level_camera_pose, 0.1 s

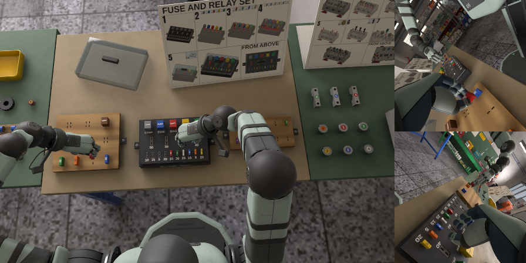R -32 943 268, -3 100 -1, -100 -3 -3, 15, tips 13 24 105, 20 53 105, 5 52 105, -8 34 55. L -337 934 232, 4 100 1, -100 4 -5, 4, tips 13 -30 104, 20 -48 105, 5 -47 105, -8 -34 50. Base. Camera 1897, -1 95 31, 100 1 0
R492736317497600499400497497015t500500500i500500500m500500500r500500500 L416734308504600501400504495004t500500500i500500500m500500500r500500500 B500500500

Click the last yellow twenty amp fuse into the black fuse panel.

R504736322496600499400496497014t500501500m501500500r500500501 L427731312504600500400504495000t501487496i499505498m500506497r500499498
